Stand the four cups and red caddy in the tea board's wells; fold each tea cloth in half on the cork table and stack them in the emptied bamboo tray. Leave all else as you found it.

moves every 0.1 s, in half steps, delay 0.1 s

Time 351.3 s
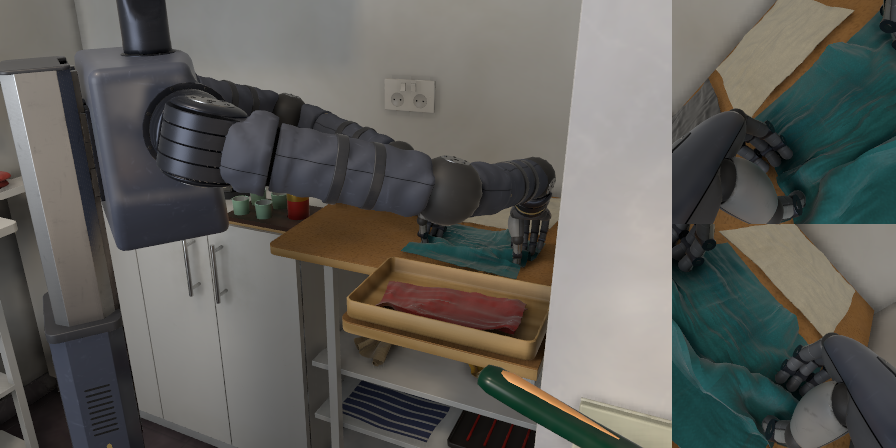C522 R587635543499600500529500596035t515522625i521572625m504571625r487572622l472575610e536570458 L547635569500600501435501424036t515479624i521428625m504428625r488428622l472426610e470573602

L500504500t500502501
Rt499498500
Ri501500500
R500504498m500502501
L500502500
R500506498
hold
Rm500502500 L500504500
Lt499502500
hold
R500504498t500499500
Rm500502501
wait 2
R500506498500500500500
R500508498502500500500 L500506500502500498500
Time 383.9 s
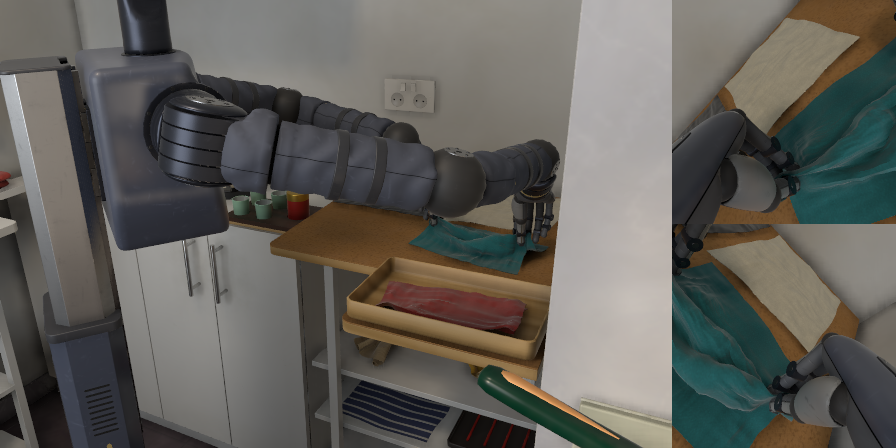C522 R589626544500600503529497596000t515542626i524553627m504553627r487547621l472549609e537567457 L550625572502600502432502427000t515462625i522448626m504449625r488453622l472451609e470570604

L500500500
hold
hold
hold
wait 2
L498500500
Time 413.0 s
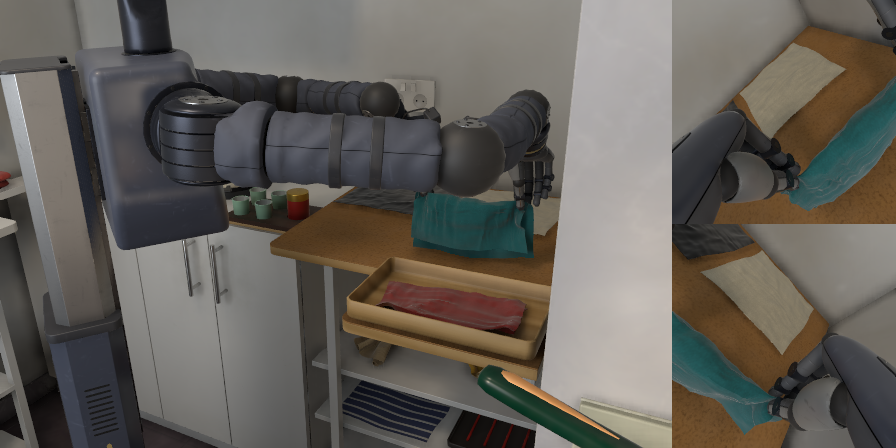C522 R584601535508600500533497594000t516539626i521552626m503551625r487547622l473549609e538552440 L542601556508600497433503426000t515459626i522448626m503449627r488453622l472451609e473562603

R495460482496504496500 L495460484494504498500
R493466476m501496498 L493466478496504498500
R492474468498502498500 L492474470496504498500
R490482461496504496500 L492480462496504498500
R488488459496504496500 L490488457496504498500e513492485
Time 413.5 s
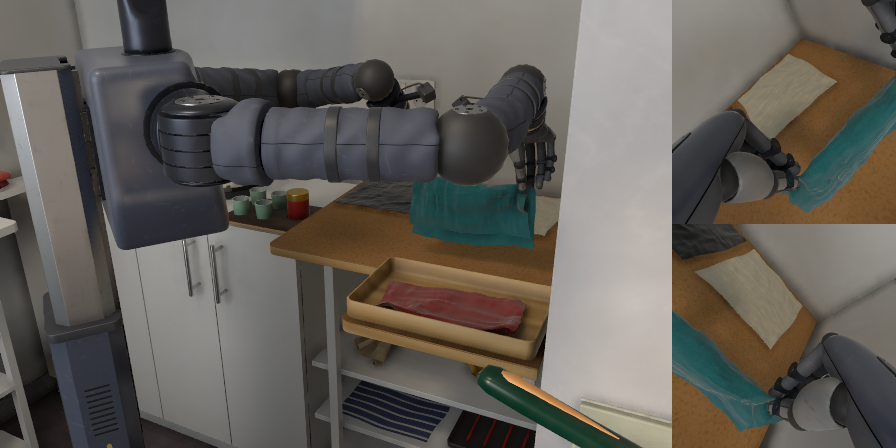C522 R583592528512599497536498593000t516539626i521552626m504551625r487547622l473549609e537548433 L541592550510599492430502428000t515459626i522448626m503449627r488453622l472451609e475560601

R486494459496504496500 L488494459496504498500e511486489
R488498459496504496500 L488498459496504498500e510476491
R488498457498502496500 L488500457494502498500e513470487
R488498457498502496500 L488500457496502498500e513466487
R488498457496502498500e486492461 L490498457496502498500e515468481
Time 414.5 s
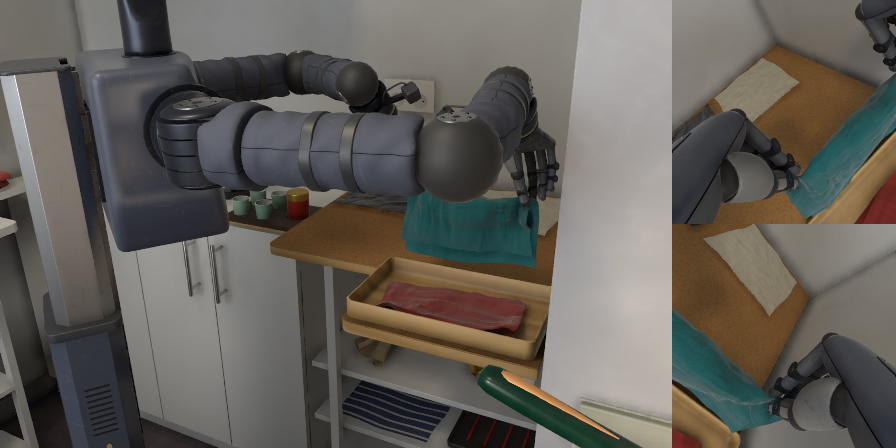C522 R577590505519598492541500591000t516539626i521552626m504551625r487547622l473549609e529546412 L535590527514598485426500432000t515459626i522448626m503449627r488453622l472451609e482549592

R493502478498502500500 L493500478498500498500
R495500486498502498500 L495500486
R496500494 L498500494
L500500498
hold
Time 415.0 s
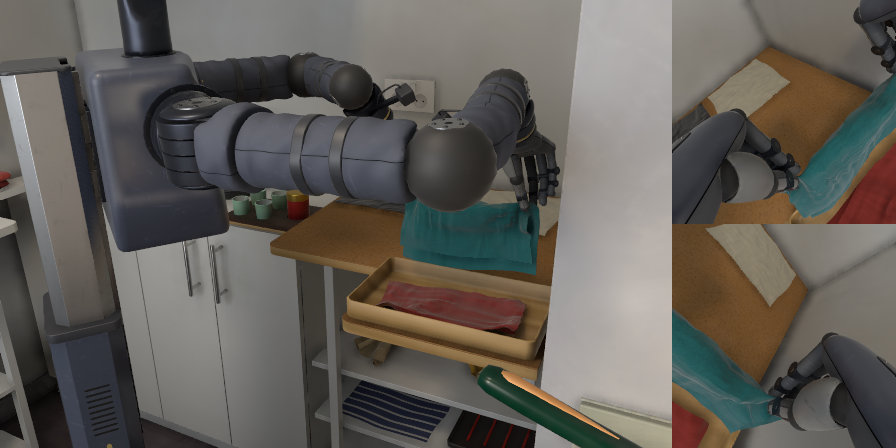C522 R576590500520597490542500591000t516539626i521552626m504551625r487547622l473549609e528546408 L534590522515598484426500433000t515459626i522448626m503449627r488453622l472451609e483550590

hold
hold
hold
hold
hold
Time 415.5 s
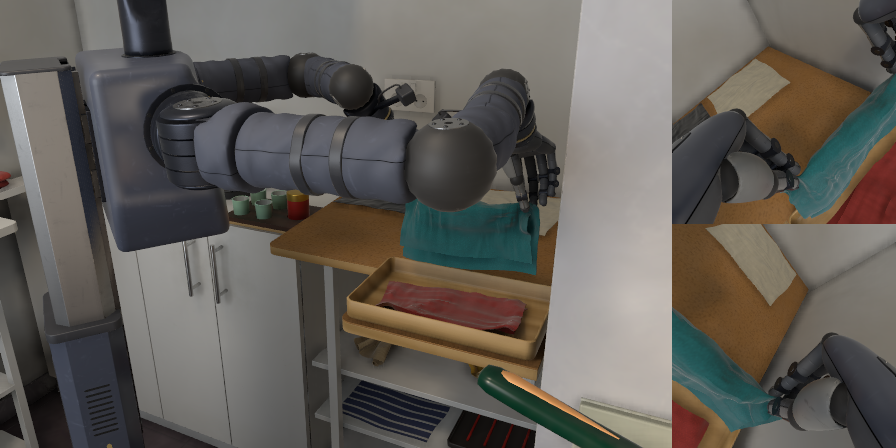C522 R576591500520597490542500591000t516539626i521552626m504551625r487547622l473549609e528546409 L534590522515598484426500433000t515459626i522448626m503449627r488453622l472451609e483550590

hold
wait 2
R498506500 L498504500
R498512500 L498512500
R498520498 L498522500
R498526498 L498528500
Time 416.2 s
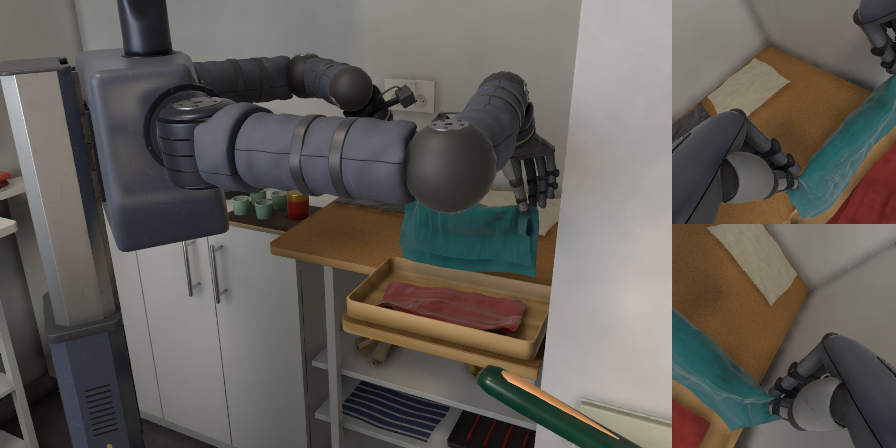C522 R576592500520597490542500591000t516539626i521552626m504551625r487547622l473549609e528547408 L534592522515597484426500433000t515459626i522448626m503449627r488453622l472451609e483551590

R498534500 L498534500
R496540500 L496538498
R494540498 L494540498
R494540496 L494540496
R494538492502500498500 L493540490500500498500e500516496
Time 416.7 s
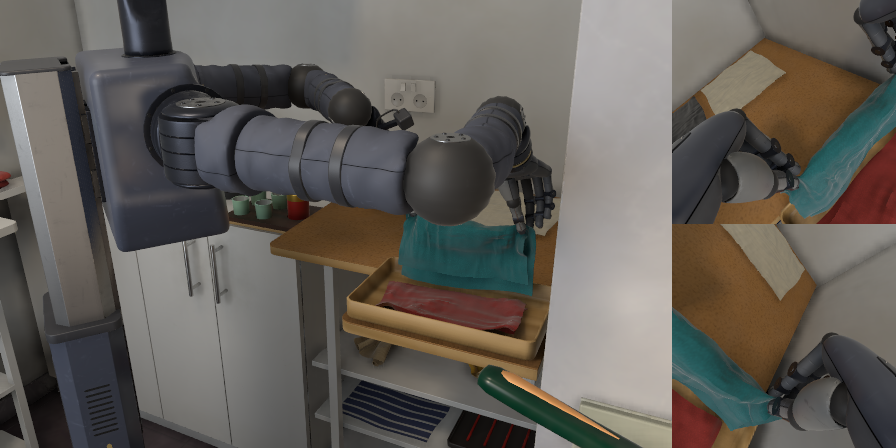C522 R575602500520597490542501591000t516539626i521552626m504551625r487547622l473549609e527551407 L533602522515598484426500433000t515459626i522448626m503449627r488453622l472451609e483558590

R493538486 L493538486
R489536479504500498500 L489534481502500498500
R487534477504500498500 L487532477504500496500
R485530475504500498500 L487530475
R485528475 L485530475502500498500
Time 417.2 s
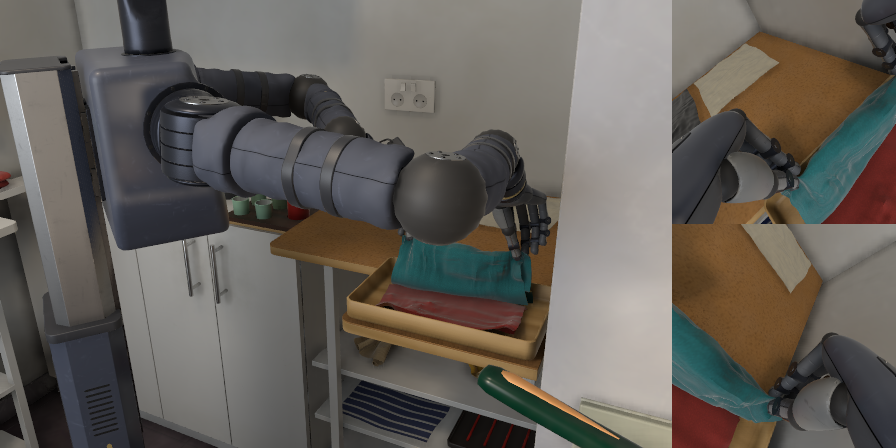C522 R572612495522597493542497591000t516539626i521552626m504551625r487547622l473549609e523554402 L530612517517597485426503433000t515459626i522448626m503449627r488453622l472451609e484562585

R485528473502500500500 L485530475502500498500
R485528473504500500500 L485528473502500498500
R487528473504500498500 L485528473502500498500e501532474
R487528473 L485528473502500498500e497544474
R485528473 L485528473e493550474
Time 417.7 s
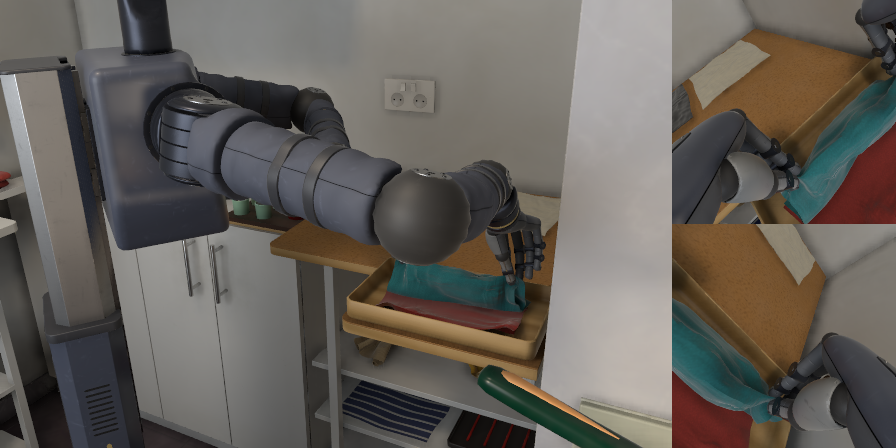C522 R569620488523597496542494591000t516539626i521552626m504551626r487547622l473549609e518556395 L527620510519597487426506433000t515459626i522448626m503449627r488453622l472451609e485570577

R483528471 L485526471500500498500e491550474
R483524471 L485524471e487552473
R483522471 L483522471498500500500e485552473
R485518473 L485520473e485548475
R487516477498500502500 L487516477e485542477
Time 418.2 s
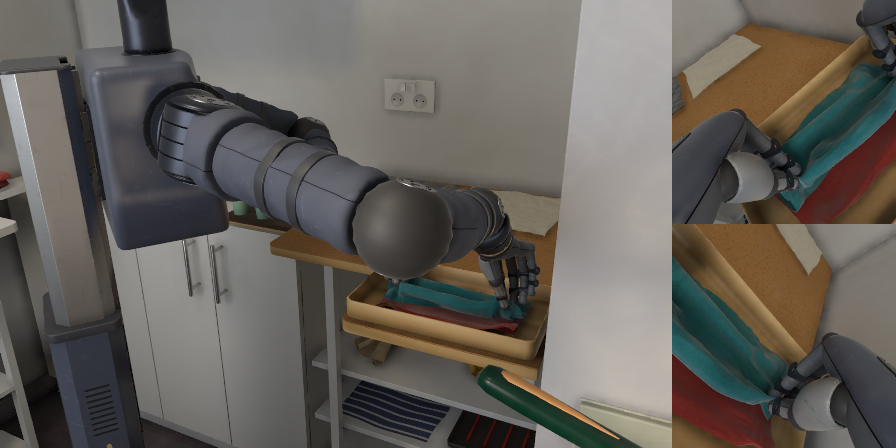C522 R565627480523597496542494591000t516539626i521552626m504551626r487547622l473549609e513556390 L523627502520597487426506433000t515459626i522448626m503449627r488453622l472451609e482584570

R491512484 L491512484500500502500e489528481
R495508490 L495508488
R496504494 L496504494
hold
hold
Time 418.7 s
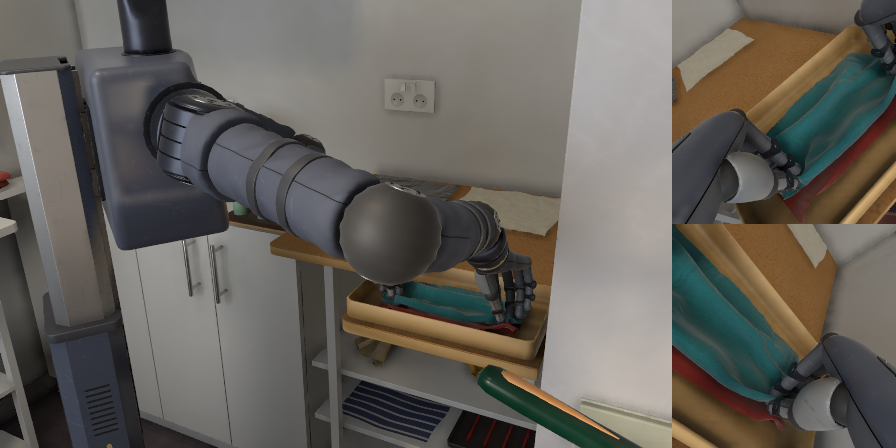C522 R563629476522597495542495591000t516539626i521552626m504551625r487547622l473549609e511556389 L521629499519597487426505433000t515459626i522448626m503449627r488453622l472451609e480588567

hold
hold
hold
L500500502
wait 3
R498500498498500500500 L500500498498500502500
R498500496496500502500 L498500494496500504500
R495500490492500504500 L495500490494500506500
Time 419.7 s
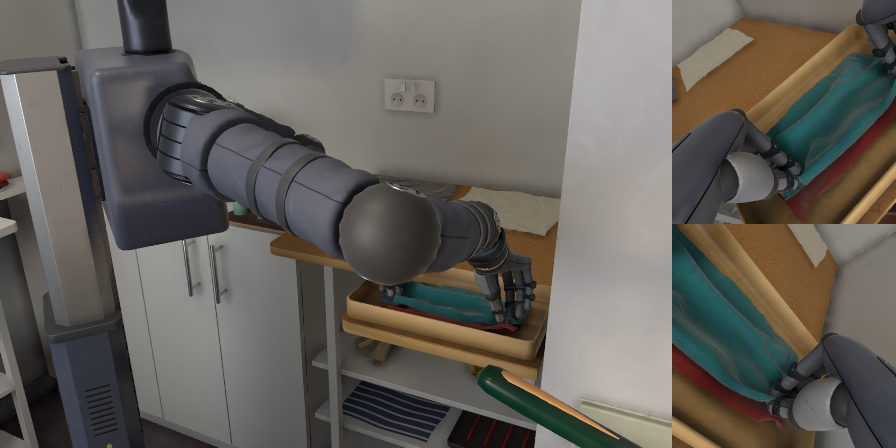C522 R563629476522597494542496591000t516539626i521552626m504551625r487547622l473549609e511556389 L521629498518597486426504433000t515459626i522448626m503449627r488453622l472451609e480588567

R493500488490500505500 L493500488494500508500
R495500490492500504500 L495498490494500506500
R496500492494500502500 L496500492496500504500
L496500496
hold
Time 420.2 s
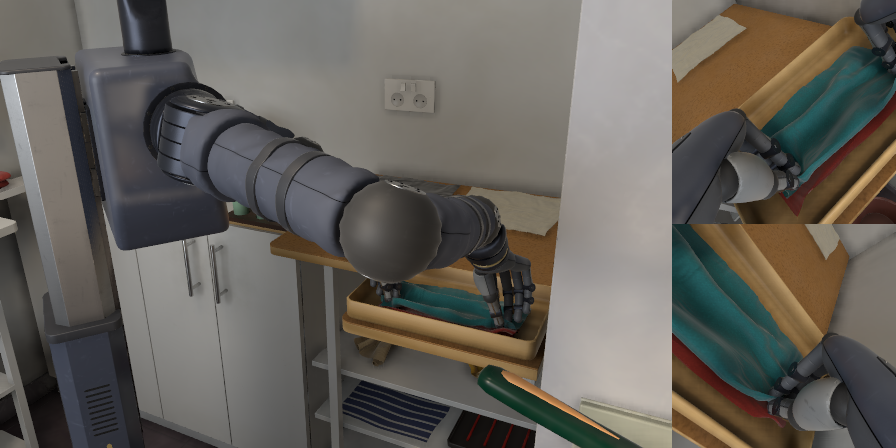C522 R561629473519597487542504591000t516539626i521552626m504551625r487547622l473549609e511555389 L520629496513597481426497433000t515459626i522448626m503449627r488453622l472451609e480589566

hold
L500500500
R500498502
R502492504502500500500 L502494504
R504486508 L504486508502500498500
R507478514504500498500 L507478514504500496500
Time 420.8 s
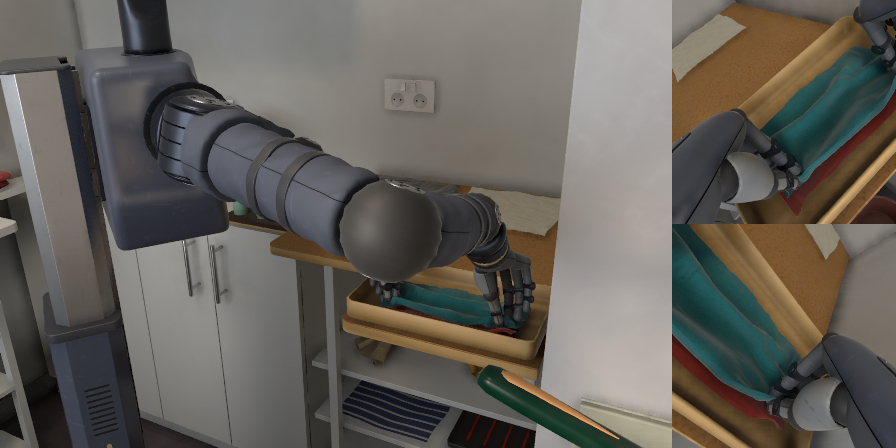C522 R562628474519597488542503591000t516539626i521552626m504551625r487547622l473549609e511555389 L520628496514597482426498433000t515459626i522448626m503449627r488453622l472451609e480589567

R509470520506500496500 L509470518504500496500
R511464525506500496500 L513462525504500494500
R513458527506500496500 L515458529504500494500e511470521
R515456529506500498500 L515456529504500494500e511468523
R515456529504500498500 L515456529e513458525
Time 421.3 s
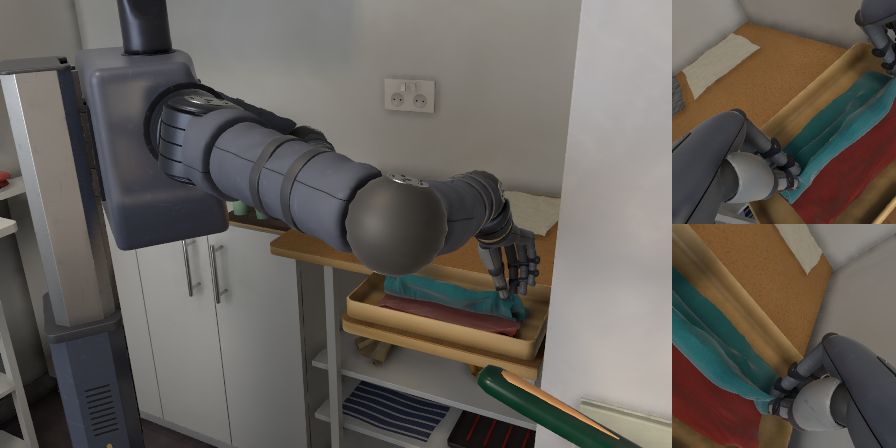C522 R565618481522597494542497591000t516539626i521552626m504551625r487547622l473549609e513554391 L523618503518597486426504433000t515459626i522448626m503449627r488453622l472451609e482582571

R515456529504500498500 L514458531502500498500e515446527
R514456531 L514456531502500498500e513444529
R516458533502500498500 L516458533502500498500e511440529
R518460535502500498500e523486523 L516460533502500498500e508436530
R518464535502500498500 L518464537502500498500e502440534
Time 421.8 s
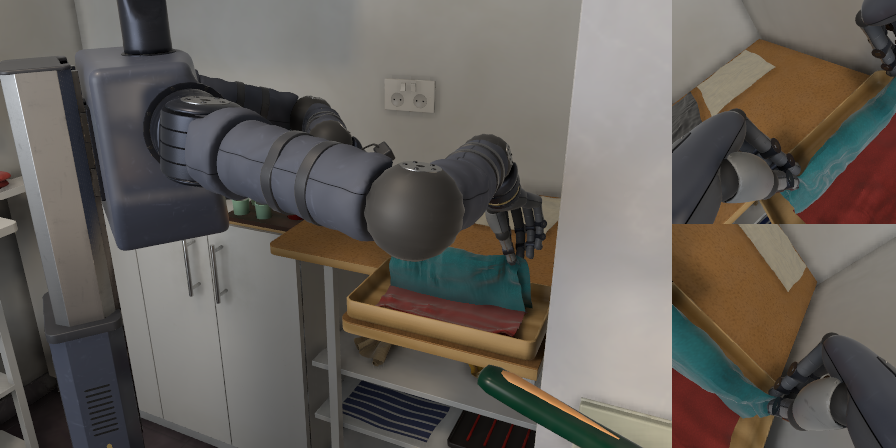C522 R570606489523597496542494591000t516539626i521552626m504551626r487547622l473549609e519552396 L528606512520597488426507433000t515459626i522448626m503449627r488453622l472451609e485567580

R520468539504500498500 L520468539502500498500e498442534
R522472541 L520470541502500498500e494446538
R520474541502500498500 L520472541e490460536
R518474537502500498500 L518476537502500498500e491474528
R516478533 L516478533
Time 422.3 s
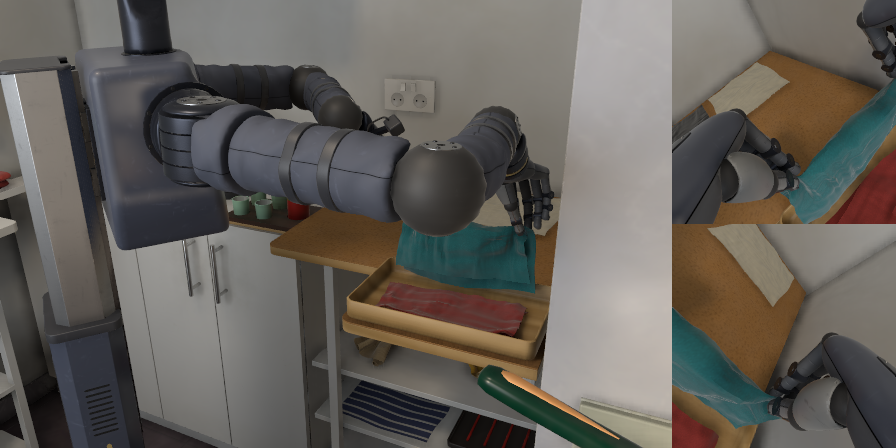C522 R575598500524597499542491590000t516539626i521552626m504551626r487547622l473549609e525550404 L533598523522597490426509433000t515459626i522449626m503449627r488453622l472451609e483555589

R511484523 L511484523
R507490514502500498500 L509488514
R504496506 L504496508
R502498502
hold
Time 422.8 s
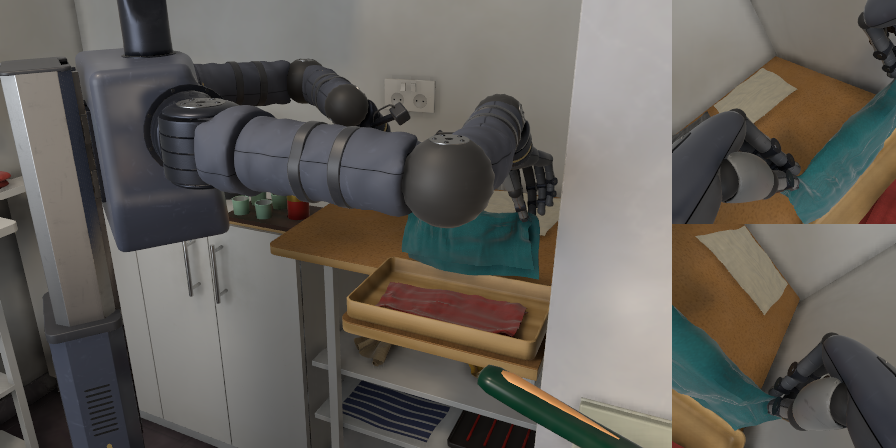C522 R577596504525597500542490590000t516539626i521552626m504551626r487547622l473549609e527550407 L535596526522597490426510433000t515459626i522449626m503449627r488453622l472451609e482553592

hold
hold
hold
hold
hold
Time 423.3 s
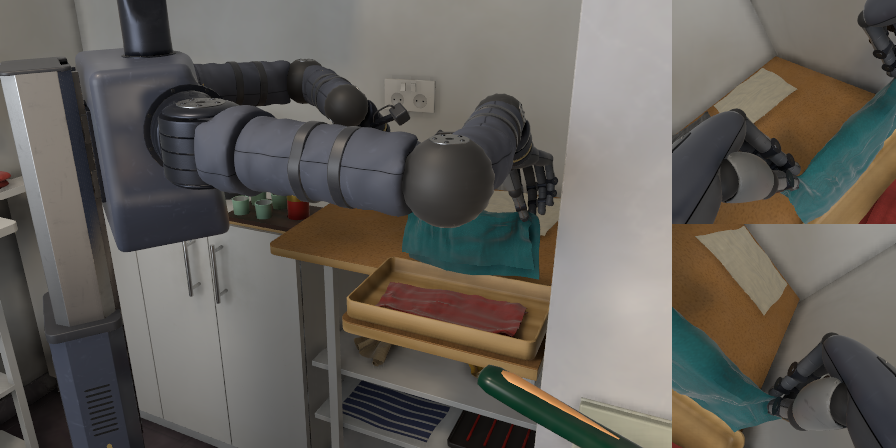C522 R577596504525597500542490590000t516539626i521552626m504551626r487547622l473549609e527550407 L535596526522597490426510433000t515459626i522449626m503449627r488453622l472451609e482553592

hold
hold
hold
hold
hold
hold
